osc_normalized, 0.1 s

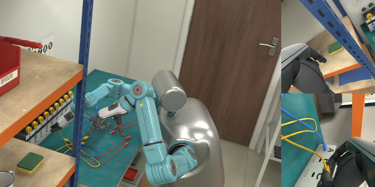R 705 -110 876, 58 -34 -74, 50 87 -1, 5, tips 18 33 106, 18 59 108, 6 45 62. L 475 299 1151, 0 0 -100, -100 0 0, 72, tips 15 12 123, 16 -105 124, 6 -44 74. Base. Camera 555 1476 1938, -14 -88 -46, -99 8 14

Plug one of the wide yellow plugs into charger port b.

[0.008, 0.093, 0.003, -0.001, 0.008, 0.067, 1.00, 0.000, 0.000, 0.000, 0.000, -0.007, -0.001, 0.000, 0.001, 0.011, 0.000, 0.000, 0.000, 0.000, 0.000, 0.000, -0.50, 0.000, 0.000, 0.000, 0.000, 0.000, 0.000, 0.000, 0.000, 0.000, 0.000, 0.000, 0.000]
